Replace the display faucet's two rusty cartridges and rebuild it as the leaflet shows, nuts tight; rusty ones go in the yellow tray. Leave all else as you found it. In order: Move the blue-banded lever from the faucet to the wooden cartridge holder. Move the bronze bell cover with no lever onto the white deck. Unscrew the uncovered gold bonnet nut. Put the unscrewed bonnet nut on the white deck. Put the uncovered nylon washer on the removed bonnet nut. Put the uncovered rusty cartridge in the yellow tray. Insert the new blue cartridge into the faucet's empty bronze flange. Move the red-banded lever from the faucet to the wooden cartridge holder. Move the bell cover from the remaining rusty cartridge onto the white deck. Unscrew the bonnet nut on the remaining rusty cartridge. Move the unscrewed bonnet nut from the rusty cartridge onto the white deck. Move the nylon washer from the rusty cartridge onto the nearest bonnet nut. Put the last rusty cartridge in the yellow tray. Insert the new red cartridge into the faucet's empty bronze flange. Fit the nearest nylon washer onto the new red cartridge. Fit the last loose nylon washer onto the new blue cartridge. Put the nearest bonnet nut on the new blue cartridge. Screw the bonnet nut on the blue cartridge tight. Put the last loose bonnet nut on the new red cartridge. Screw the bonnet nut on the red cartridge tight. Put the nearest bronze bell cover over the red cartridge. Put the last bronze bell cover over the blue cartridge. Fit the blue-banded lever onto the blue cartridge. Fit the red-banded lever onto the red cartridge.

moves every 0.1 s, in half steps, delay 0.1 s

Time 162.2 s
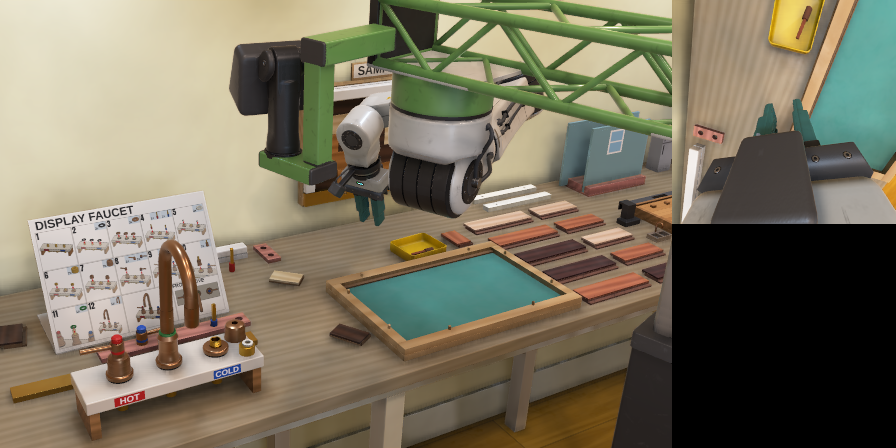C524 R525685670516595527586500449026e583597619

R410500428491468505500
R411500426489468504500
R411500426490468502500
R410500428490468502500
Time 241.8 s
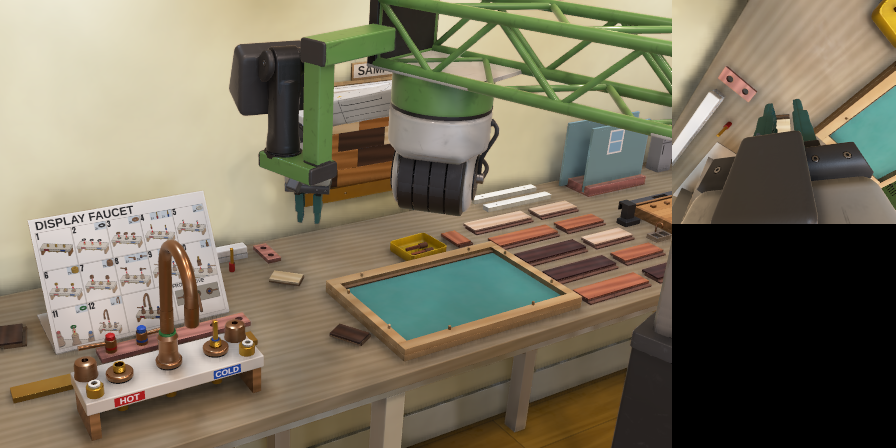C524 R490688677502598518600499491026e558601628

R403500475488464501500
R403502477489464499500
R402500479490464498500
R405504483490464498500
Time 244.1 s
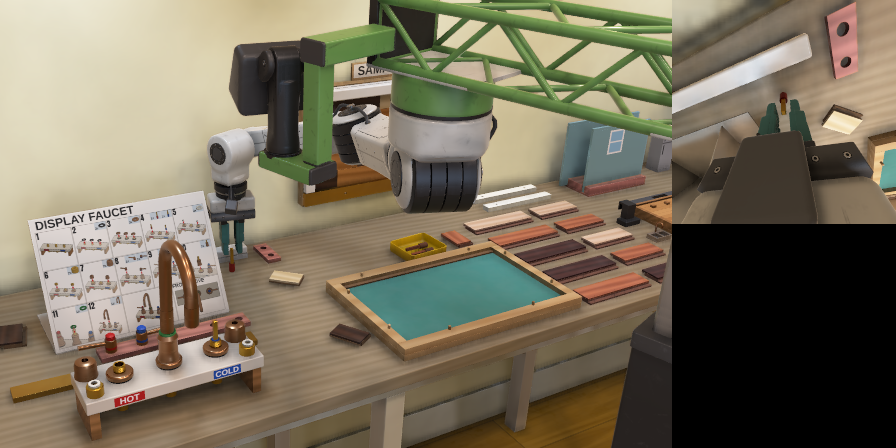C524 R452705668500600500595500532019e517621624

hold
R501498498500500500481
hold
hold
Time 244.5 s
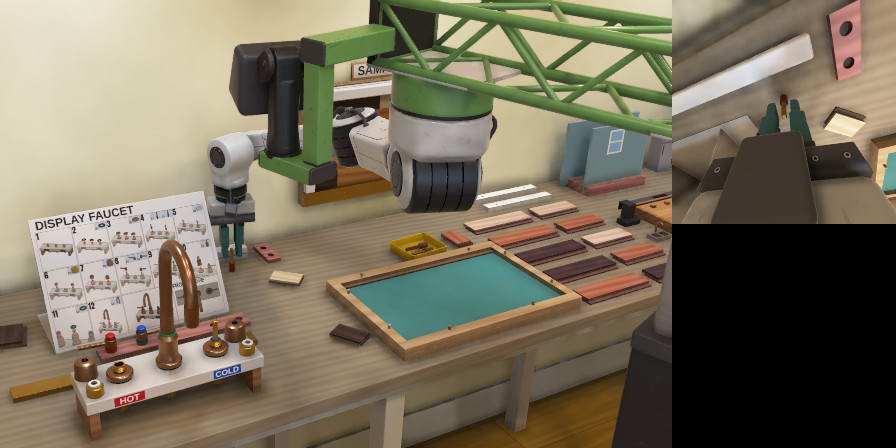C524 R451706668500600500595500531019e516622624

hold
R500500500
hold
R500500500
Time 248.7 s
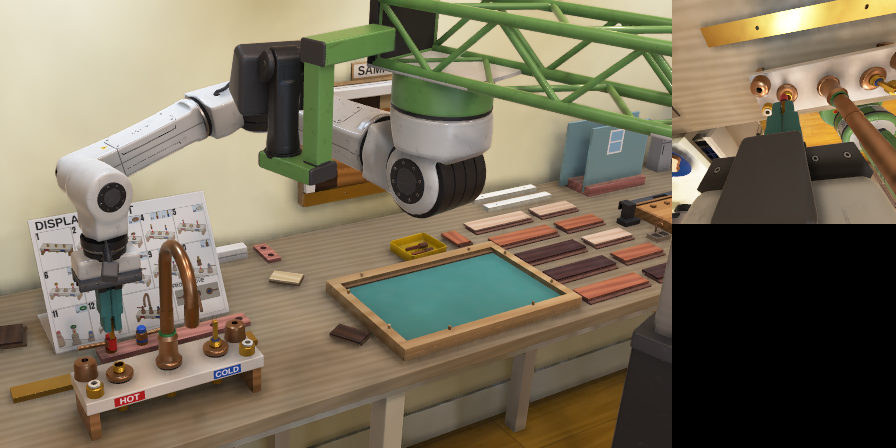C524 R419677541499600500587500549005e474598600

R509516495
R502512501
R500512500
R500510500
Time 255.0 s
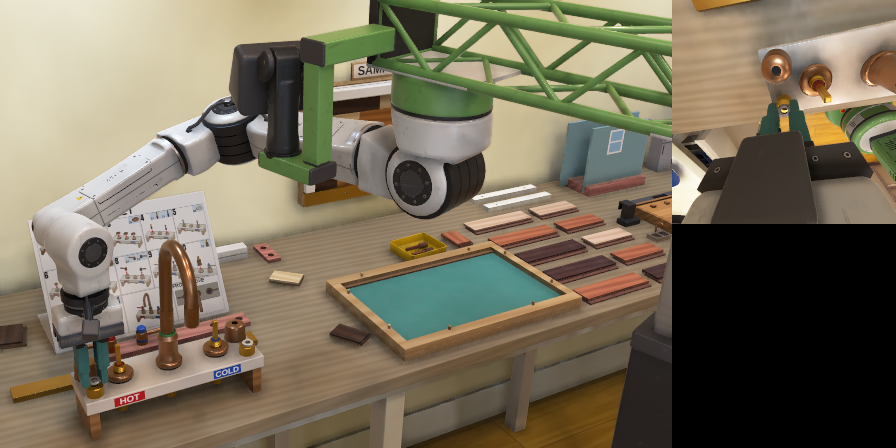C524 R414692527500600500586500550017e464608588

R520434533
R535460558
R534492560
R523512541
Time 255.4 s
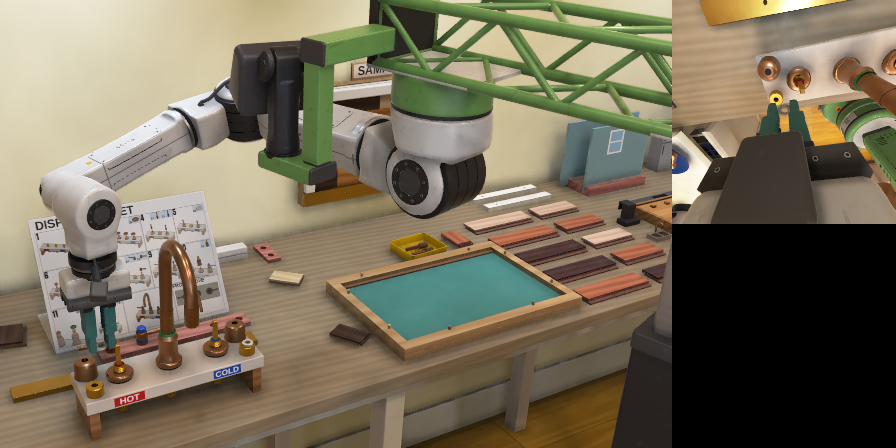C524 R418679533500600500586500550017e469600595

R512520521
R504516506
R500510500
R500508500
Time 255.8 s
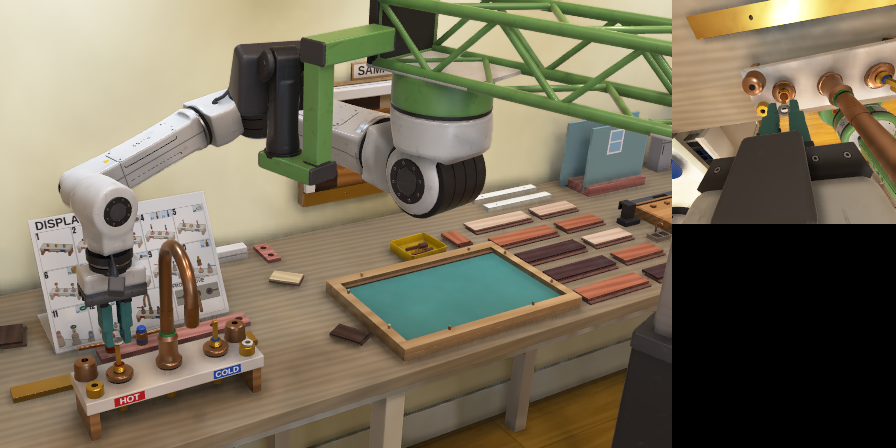C524 R421681539500600500586500550017e473601599

R500508500
R500508500
hold
hold
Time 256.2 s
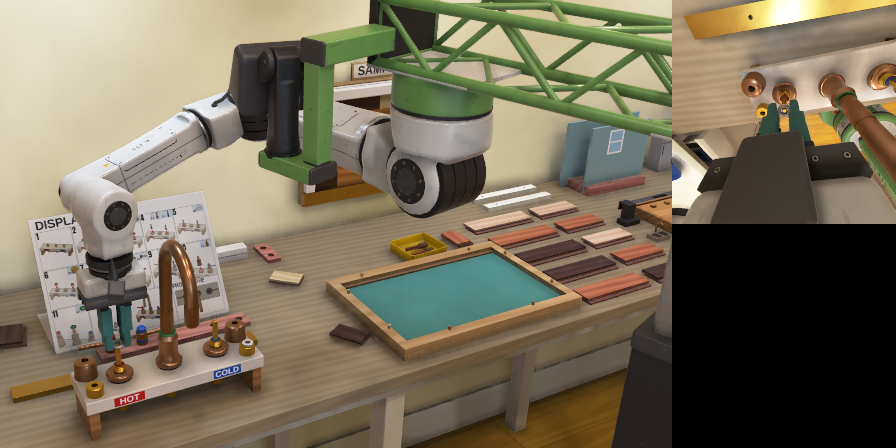C524 R421683539500600500586500550017e473602599

hold
R500512500
R500526500
R500532500
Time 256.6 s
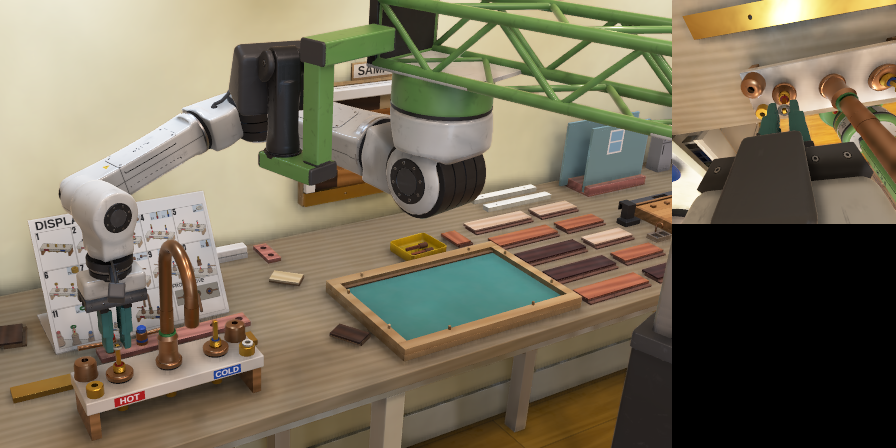C524 R421684539500600500586500550017e473602599

R500528500
R500524500
R500518500
hold
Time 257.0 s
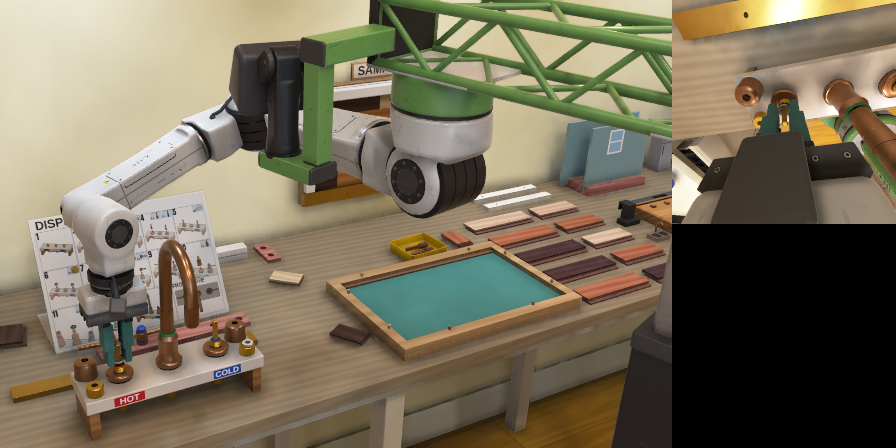C524 R421691539500600500586500550017e472606599

hold
R502502501500500500510
hold
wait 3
R501498498
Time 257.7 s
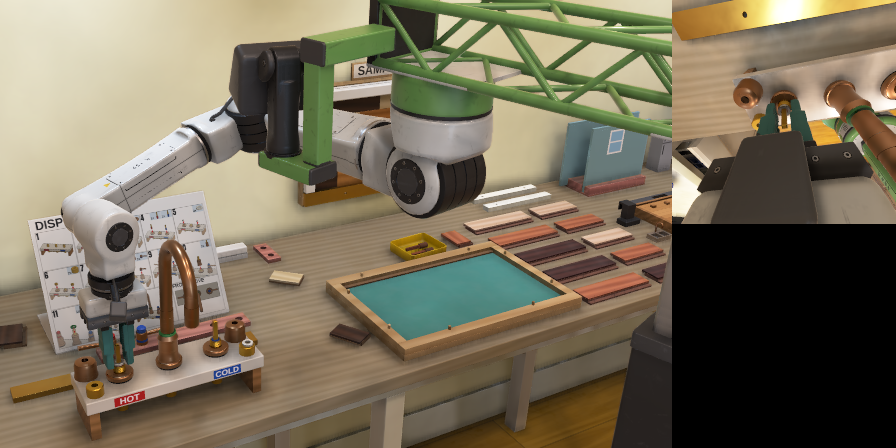C524 R421692539500600500586500550025e472607599

hold
hold
hold
R500486500
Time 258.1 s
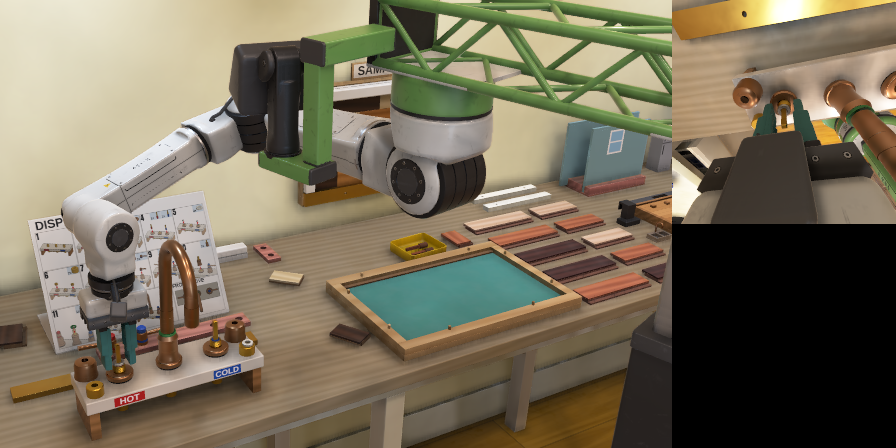C524 R421692539500600500586500550027e472607599

R500470500
R500454500
R497446505500500500505
R484454530
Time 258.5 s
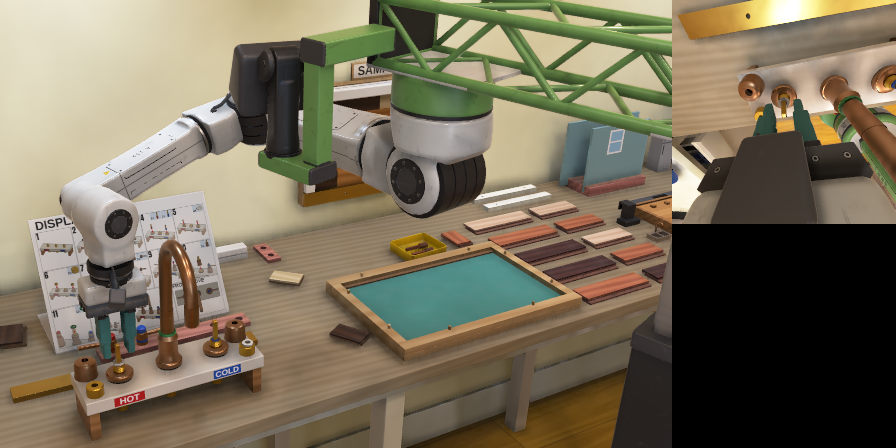C524 R421685539500600500586500550027e473603599

R472470560
R468484584
R477494597
R501500604
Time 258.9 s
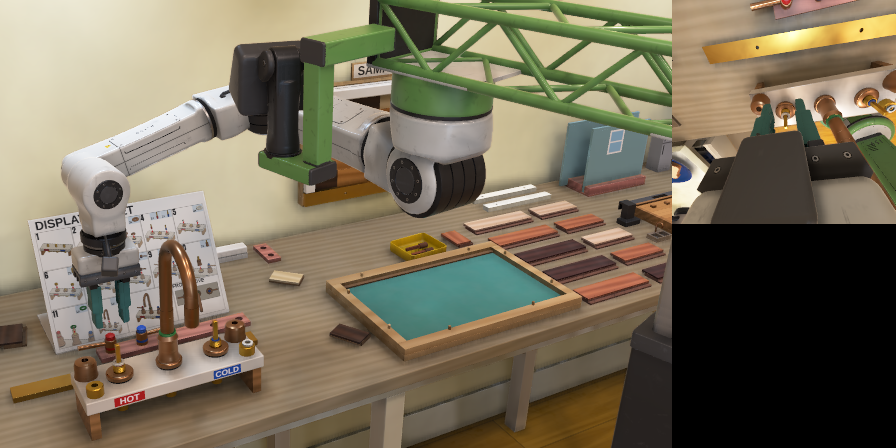C524 R417679550500600500586500550032e477600603

R526500602
R550498591
R570500578
R585500563
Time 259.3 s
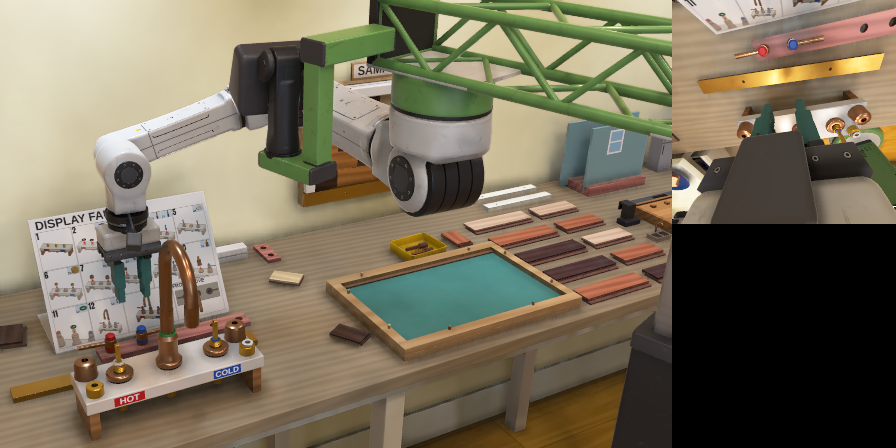C524 R423679573500600500586500550032e489599613

R595500552
R602500536
R604500517
R602498489
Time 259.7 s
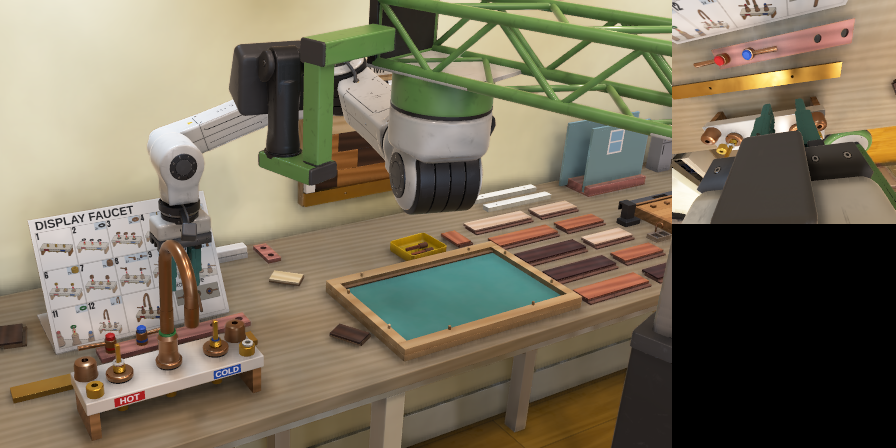C524 R443679583500600500586500550032e508597623

R598500464
R586500438
R571502422
R556518416
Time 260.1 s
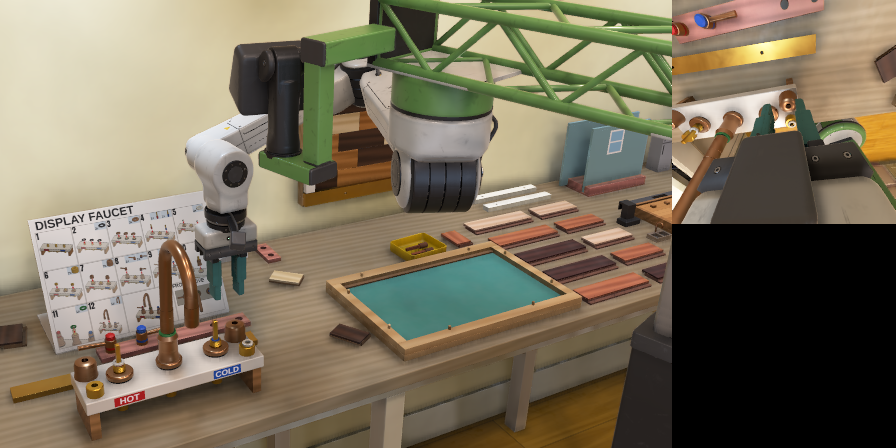C524 R461679576500600500586500550032e520593626

R547536422
R529548447500498500500
R514548474
R506530492
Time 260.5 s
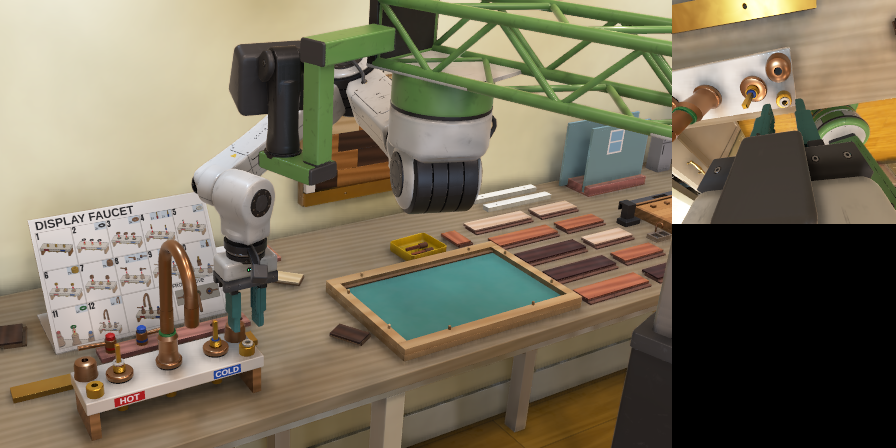C524 R471687560500600500586500551032e514597625

R501510498
hold
hold
hold
R500514500500500500497
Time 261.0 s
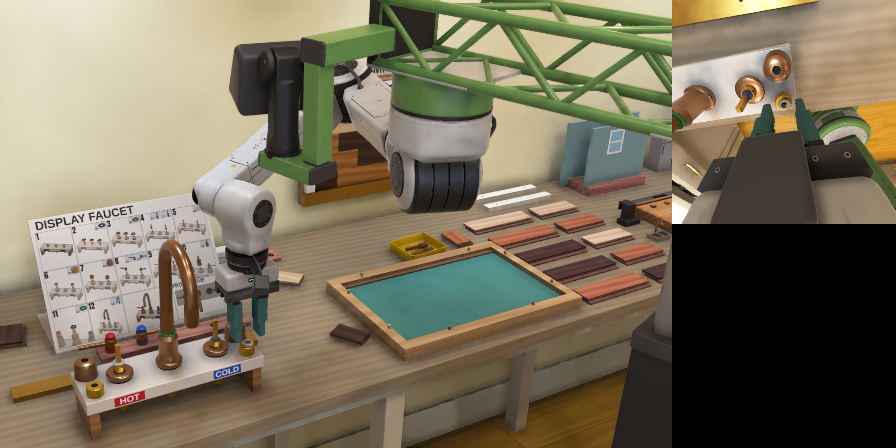C524 R471690560500600500586500551032e512600624

R500526500498500499481
R500522500
R500508500500500500500
hold
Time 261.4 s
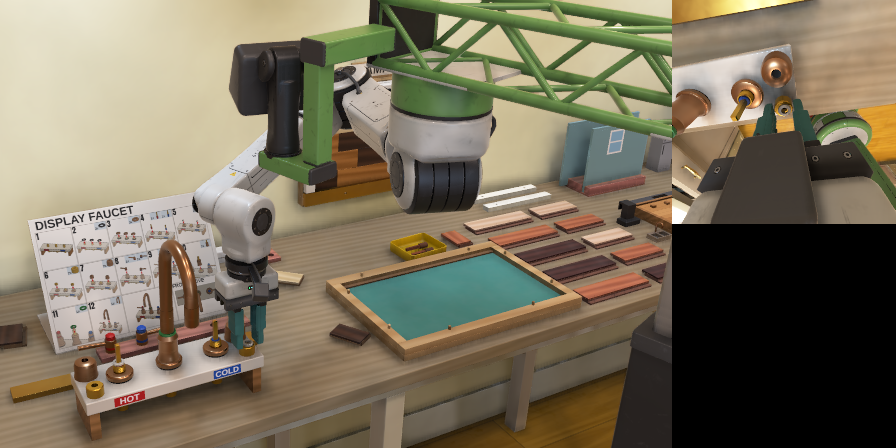C524 R471694560500600499586500551023e512603624

hold
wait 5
R502488501
R502472501
R500446500
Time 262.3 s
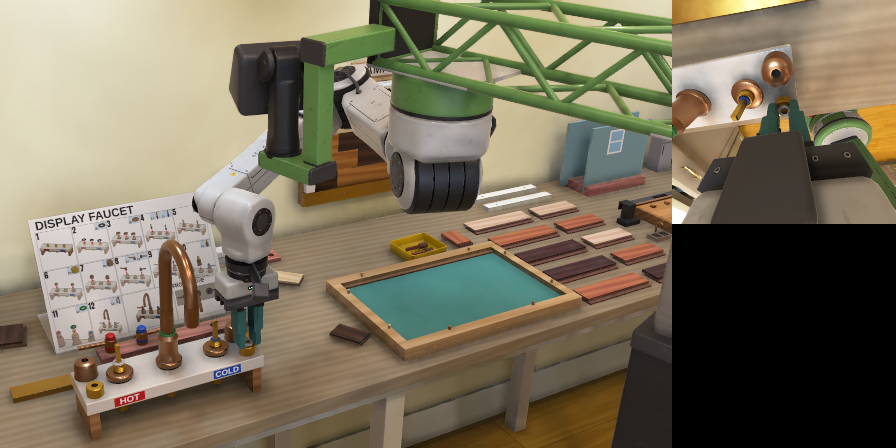C524 R471693560500600500586500551017e512602624

R494426499
R463436499
R434460500
R432492500
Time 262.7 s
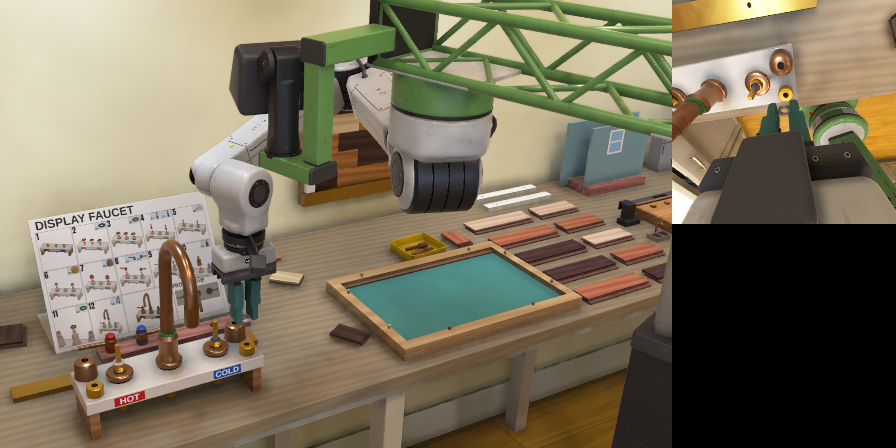C524 R470681560500600500586500551017e512594624

R452512500
R476520500
R491516500
R500510500
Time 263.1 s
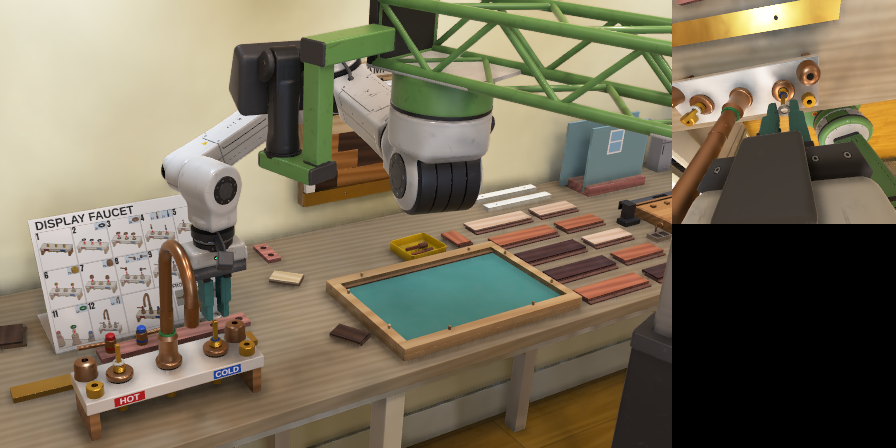C524 R457681560500600500586500551017e505595621

R500508500
R500508500
R501508498
hold
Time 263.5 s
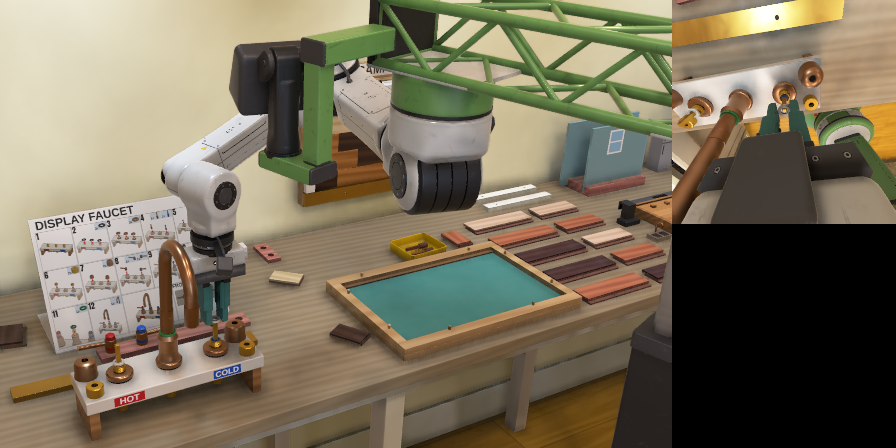C524 R457683560500600500586500551017e505597621

hold
hold
hold
R500512500
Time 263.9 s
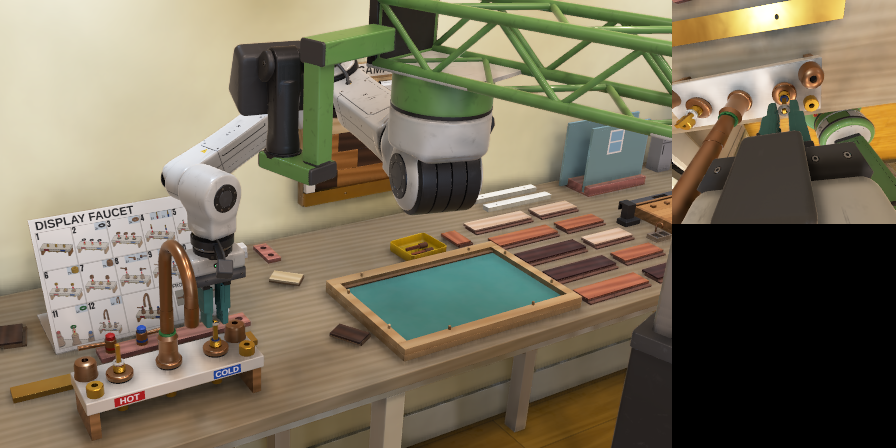C524 R457684560500600500586500551017e505597621

R500524500
R500532500
R500530500
R502524501
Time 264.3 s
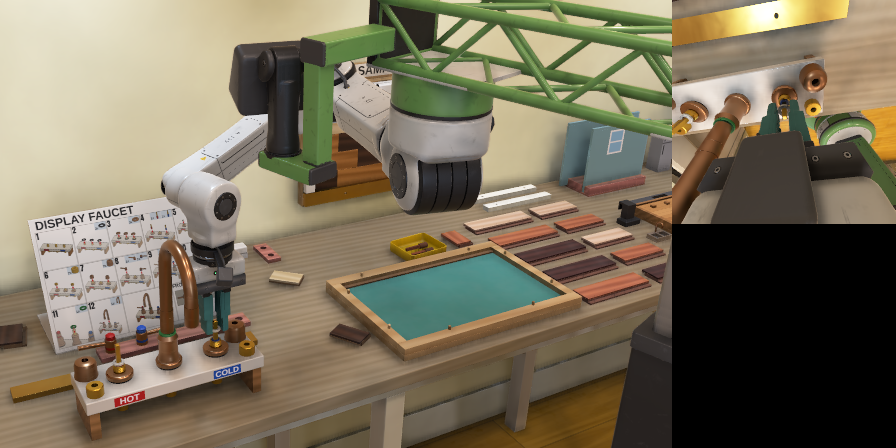C524 R457688560500600500586500551017e504600621

R500516500
hold
hold
R500502500500500500510
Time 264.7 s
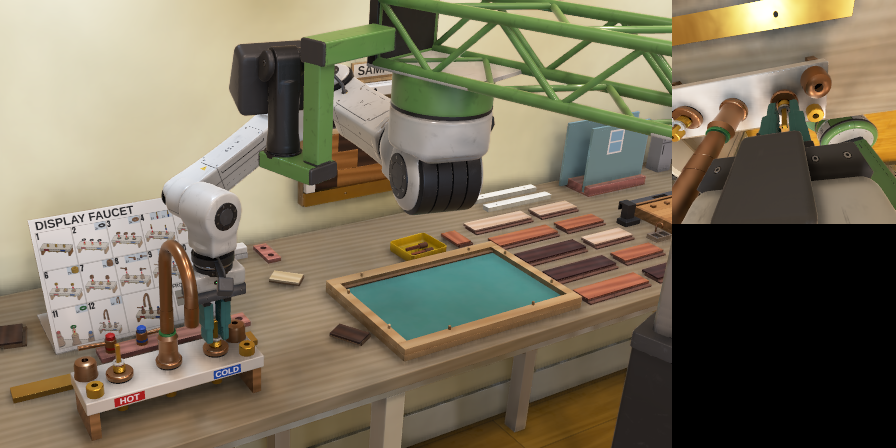C524 R457691560500600500586500551017e504602621

hold
hold
hold
hold
R500498500
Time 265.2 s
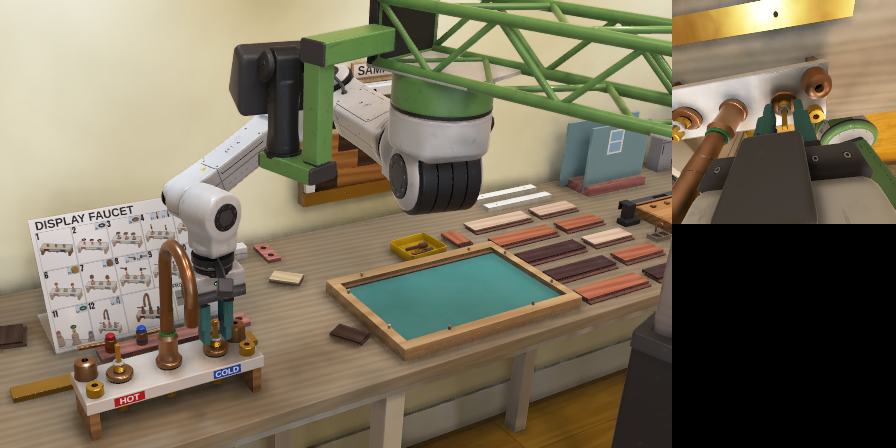C524 R457692560500600500586500551027e503602621

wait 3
R500486500
R500470500
R502454501
R503446499500498500514
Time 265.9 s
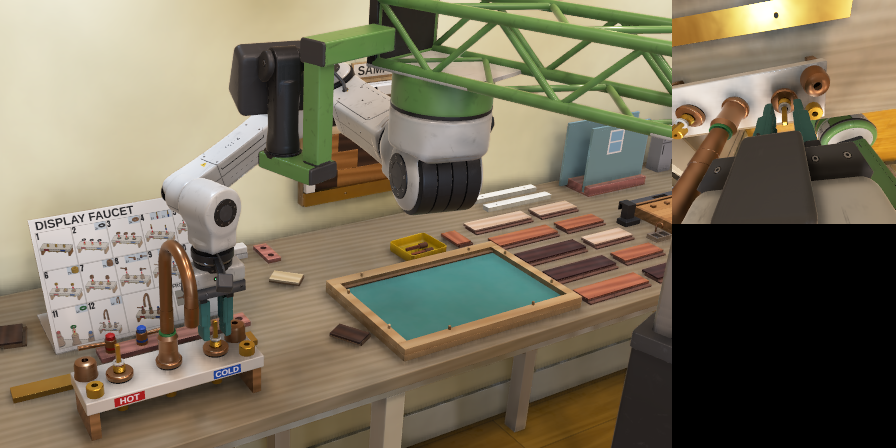C524 R457689560500600500586500551027e504600621

R513454500500484500500
R526468501500470500500
R542484499500462500500
R549496498500460500500
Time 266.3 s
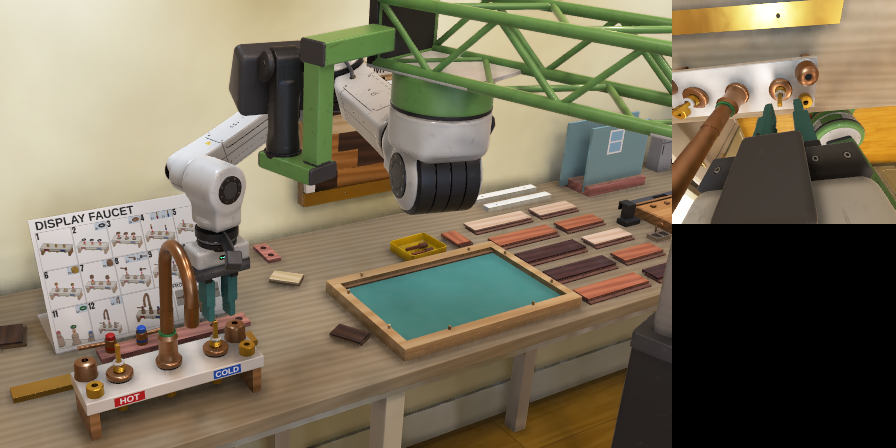C524 R460680560500600500580500560027e507594622

R547508499500460500500
R539516500500462500500
R525530498501462498500
R512542499501462498500
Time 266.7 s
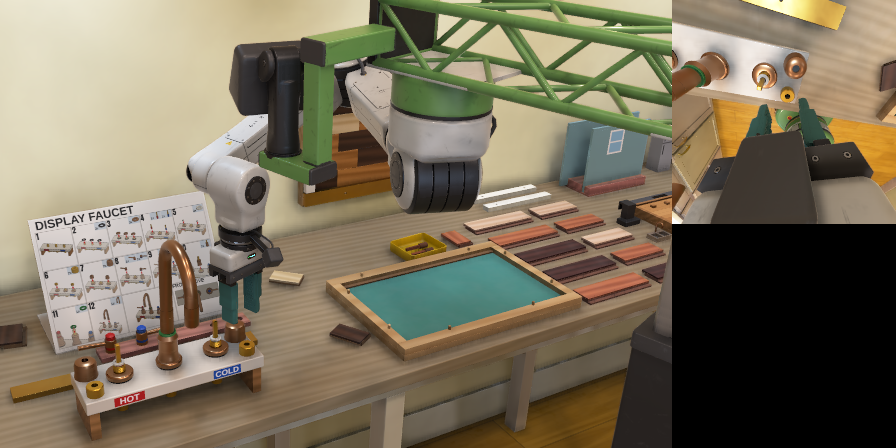C524 R469681560500600500559501580041e513593624

R503544499500464500500
R502540501500470500500
R502524501500482500500
R500508500
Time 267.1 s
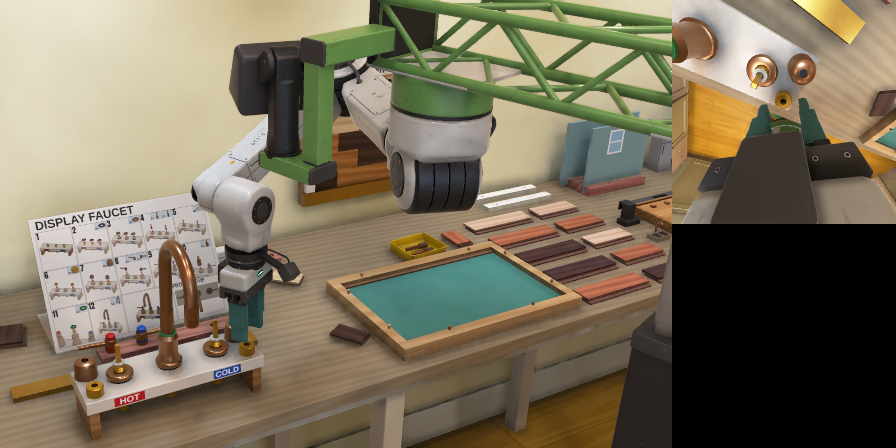C524 R471689560500600500537500593041e511598624

R500500500
hold
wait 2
R500512500500500500497
R500524500
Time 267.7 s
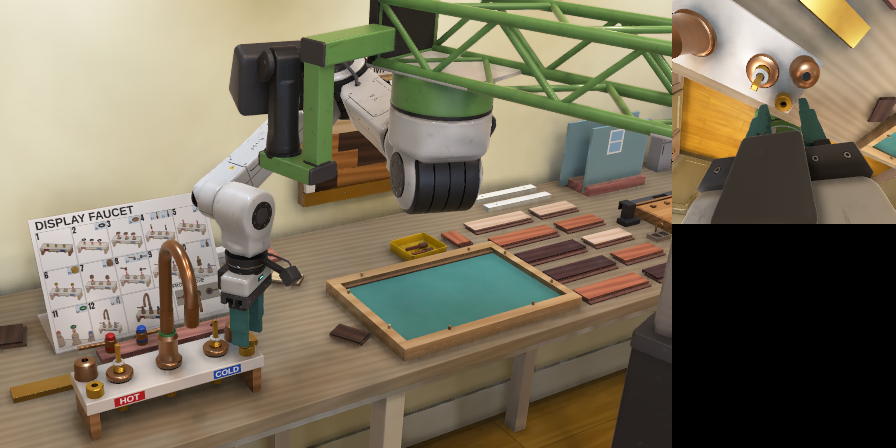C524 R471691560500600500534500594041e511598624

R501530498
R501528498
R500516500
hold
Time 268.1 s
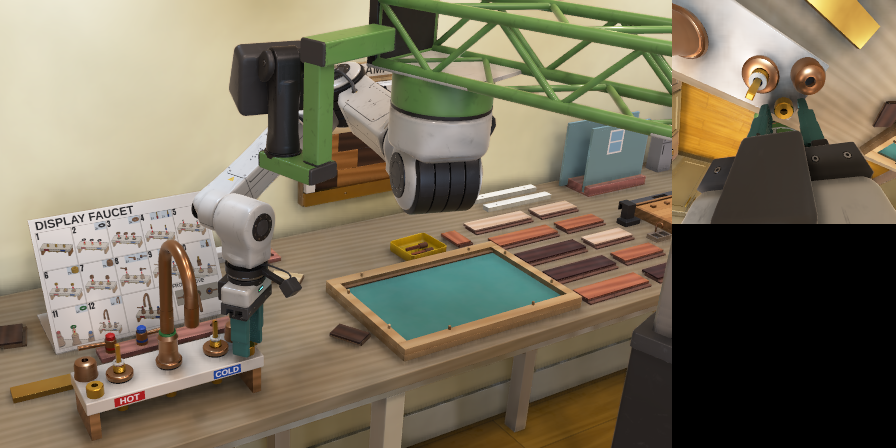C524 R471696559500600500534500594038e510602624

hold
R500500500500500500462
hold
hold
hold
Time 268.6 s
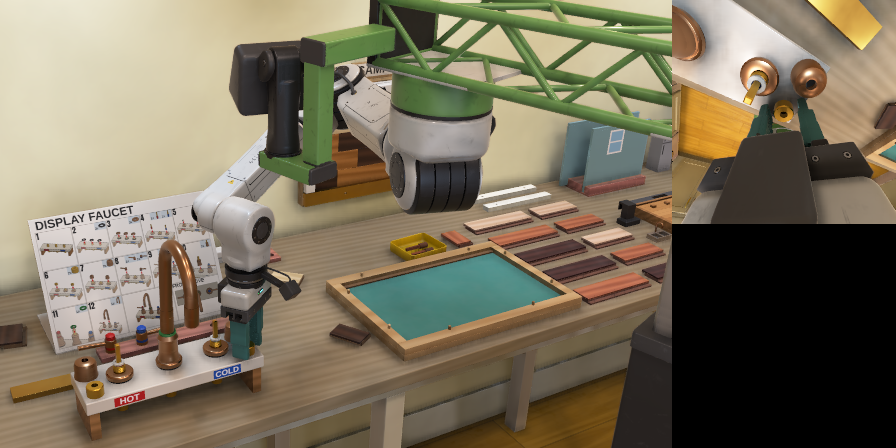C524 R471697560500600500534500594035e509603623

hold
hold
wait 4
R500488500e507496503
R500474500500498500500e506490501
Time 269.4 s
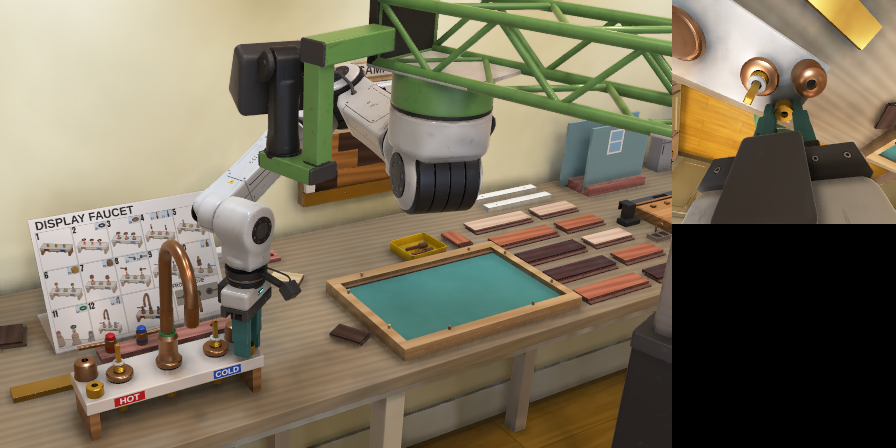C524 R471697560500600500534500594026e509603623

R500456500502484501500
R500442500502470501500
R501438498500462500500
R498438499498462499500
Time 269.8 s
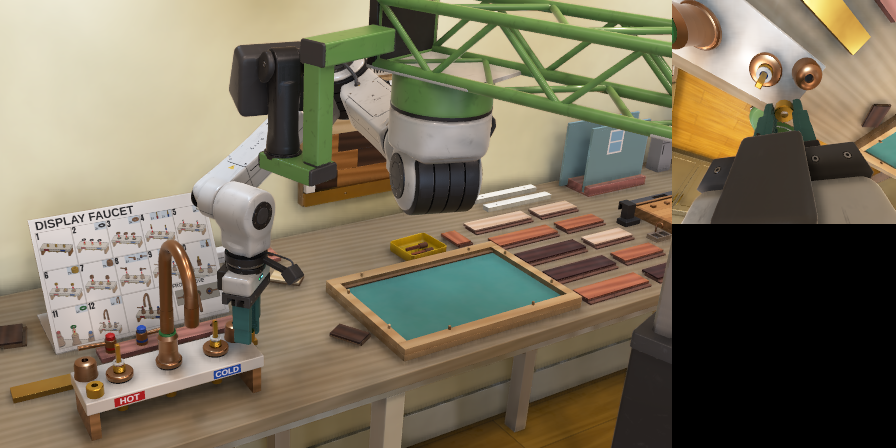C524 R471689560500600500524500597026e511597624

R487450500500462500500
R474464499500462500500
R457480498500460500500
R445494499500462500500
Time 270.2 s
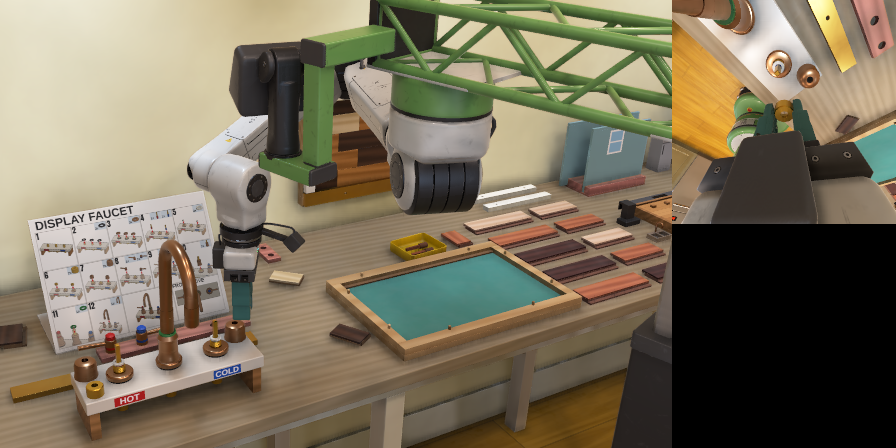C524 R468678559500600500496500600026e511588623

R449508501500462500500
R462518500500466500500
R480526500500480500500
R494528499
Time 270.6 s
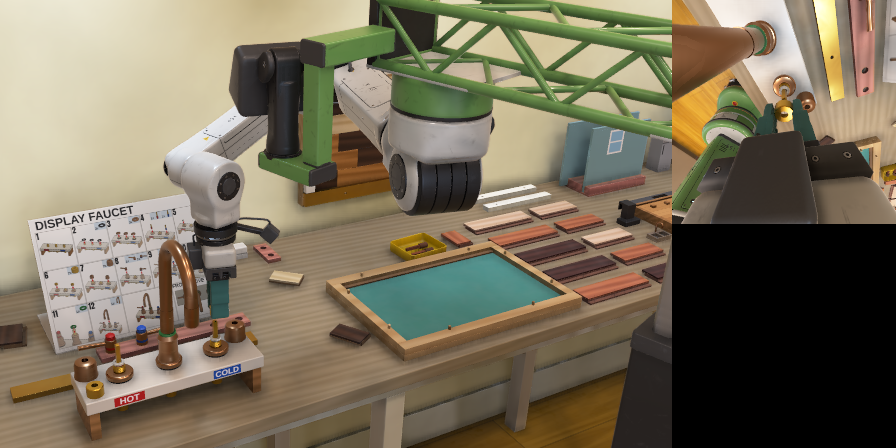C524 R458679560500600500469500595026e505590620

R500522500
R500514500
R500510500
R500508500
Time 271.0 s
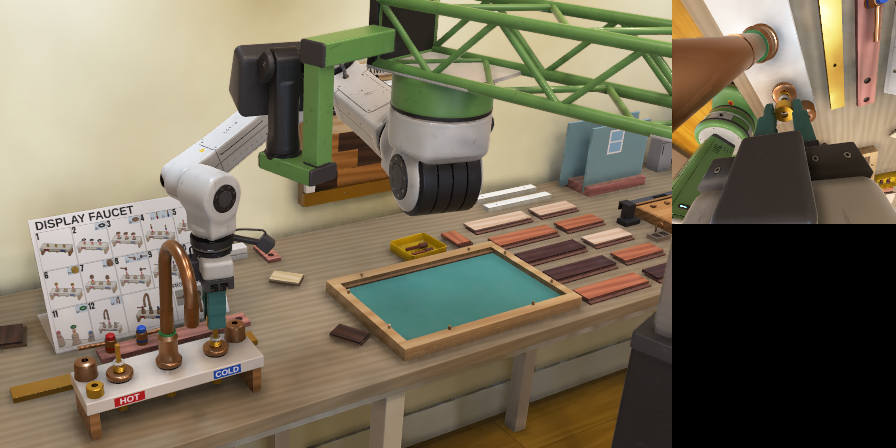C524 R457684559501600500466500594026e503594620

R500508500
R500508500
hold
hold
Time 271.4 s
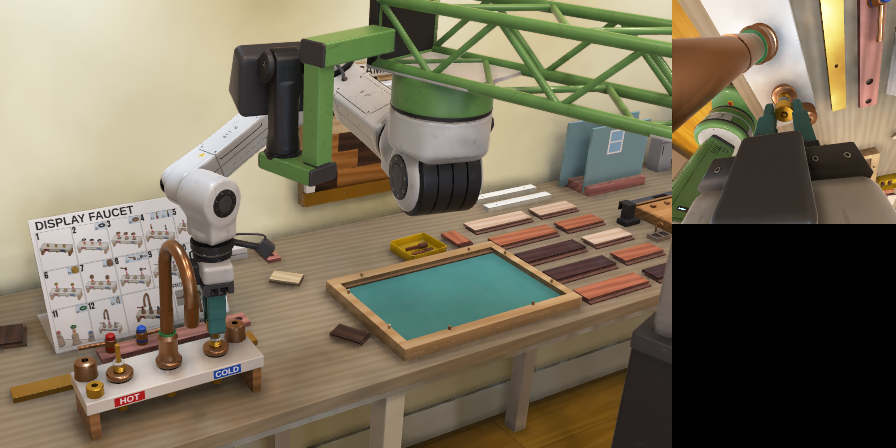C524 R457686560501600500466500594026e503595620

hold
R501514498
R501530498
R500532500
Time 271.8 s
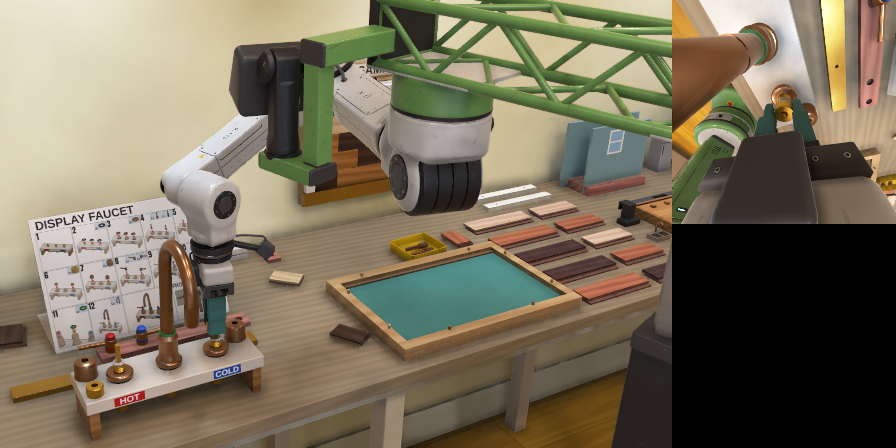C524 R457687559500600500466500594026e503596620

R500522500
R500512500
hold
hold
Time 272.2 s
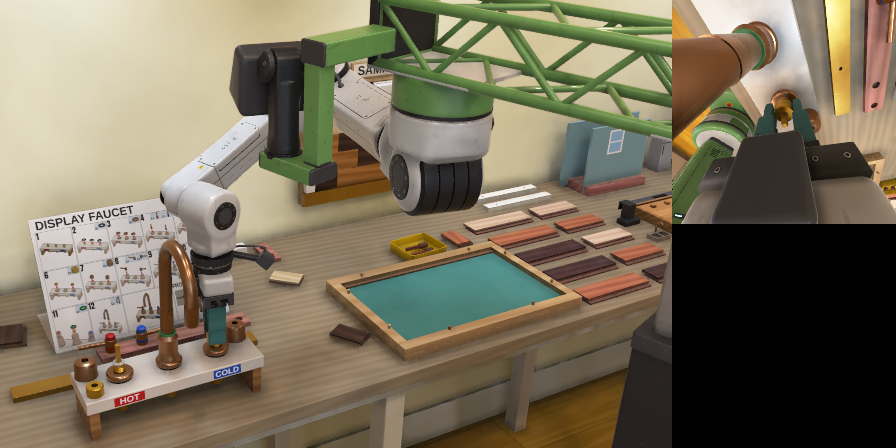C524 R457691559501600500466500594026e501598620

R502506501
R504504502
R504502500
R503502499
R501502498500498500500
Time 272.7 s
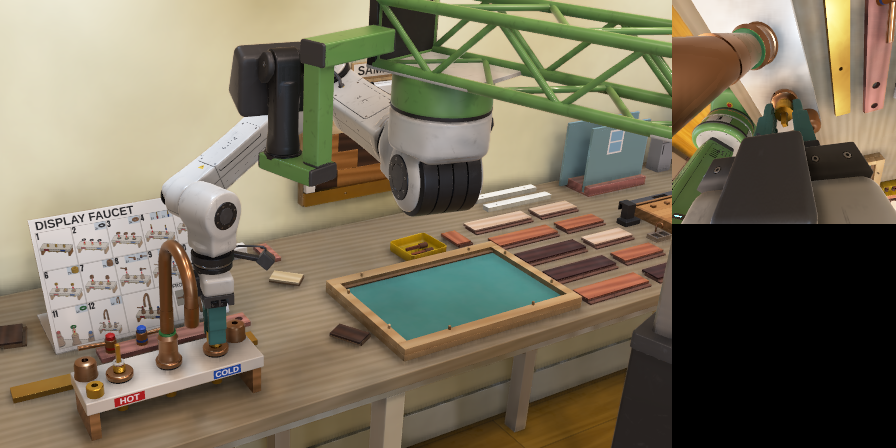C524 R457691559500600500466500594026e502598620

R499502497
R496502498
hold
R497502501
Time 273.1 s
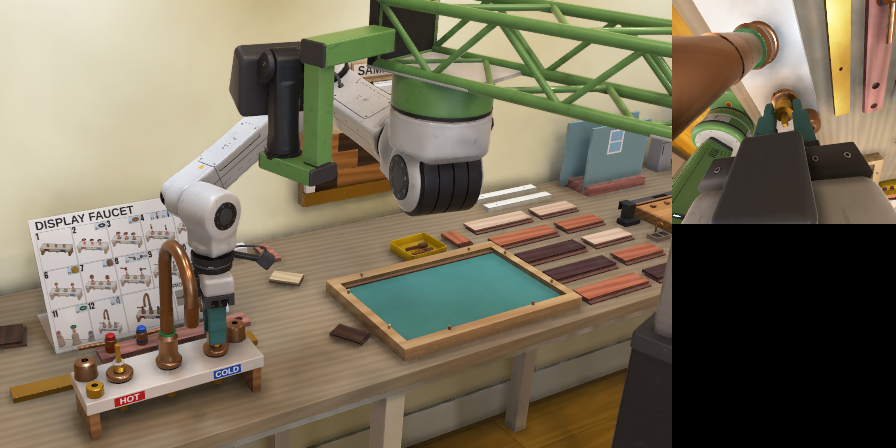C524 R457691559501600500466500594026e501598620

R498502504
R500502504
hold
R503502503
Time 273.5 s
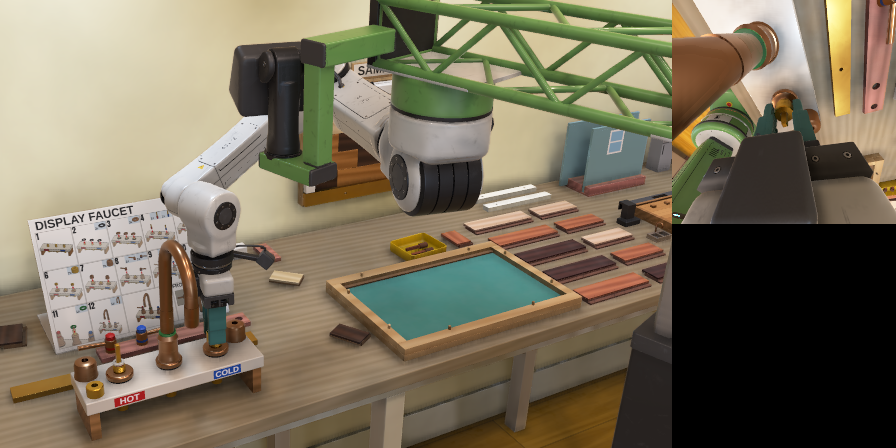C524 R457691559500600499465501594026e502598620

R504502502
R502502501
R500504500
R500506500
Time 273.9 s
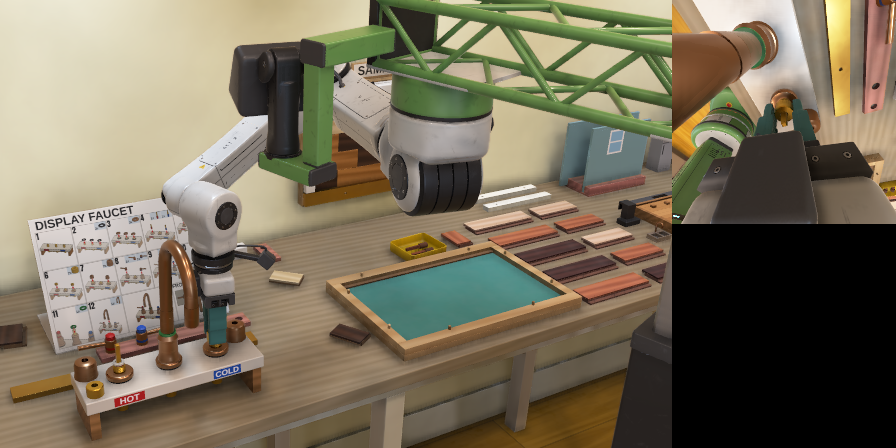C524 R457691559500600500465500594026e502598620

R500510500
hold
hold
R504506502
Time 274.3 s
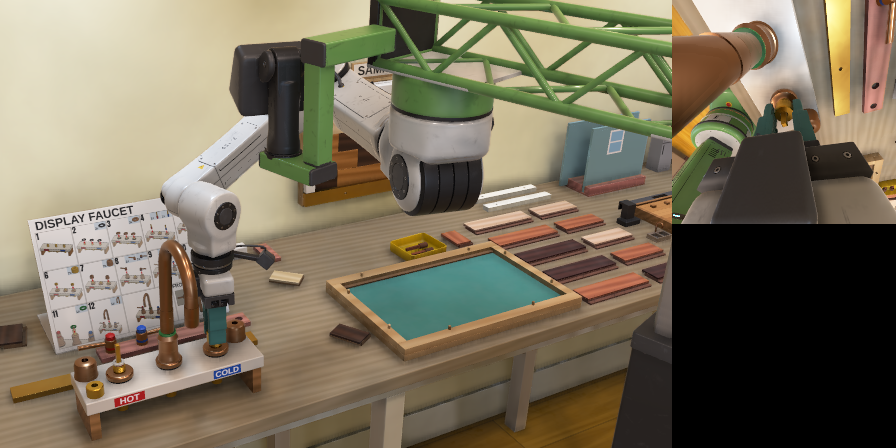C524 R457691559501600500466500594026e502598620

R505504503
R504502500
R503502497
hold
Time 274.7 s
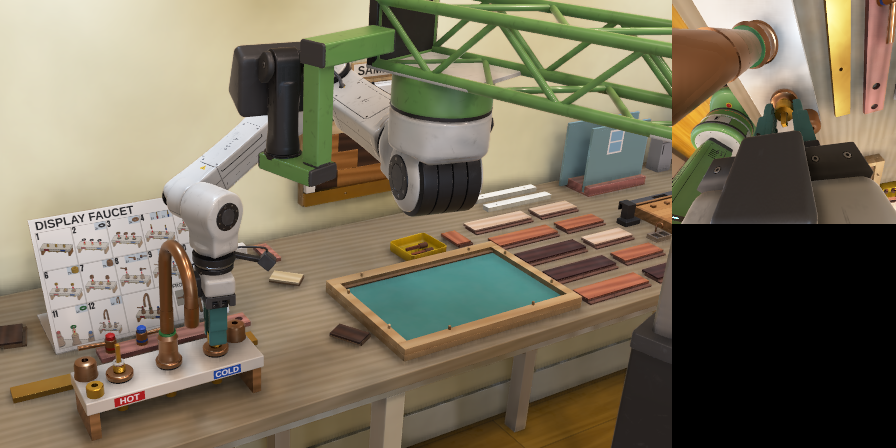C524 R458691559500600500466500594026e502598620

R501498494
R498498495
R498498495
R495498496
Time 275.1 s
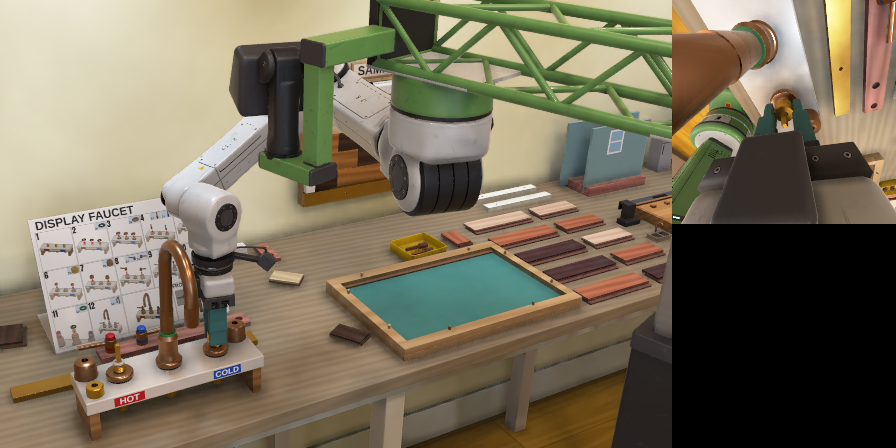C524 R457691559500600500466500594026e501598620

R495498497
R494498499499500502500
hold
R495498502
hold
